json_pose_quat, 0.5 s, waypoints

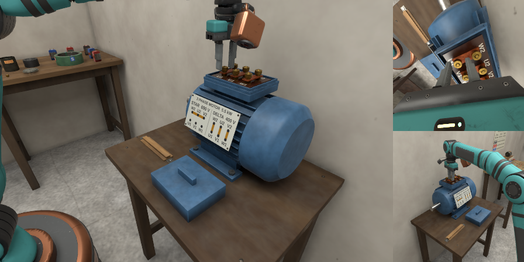R 814 -85 315, 0 0 -100, 100 -5 0, 32. Base. Camera 415 -633 489, 41 75 -52, 88 -48 -1
{"arm": {"position": [0.814, -0.085, 0.315], "rotation": [0.001, -0.724, -0.690, 0.000], "gripper": 0.032}, "base": [0.000, 0.000, 0.000]}

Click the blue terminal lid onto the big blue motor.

{"arm": {"position": [0.813, -0.086, 0.310], "rotation": [-0.002, -0.721, -0.692, -0.002], "gripper": 0.000}}
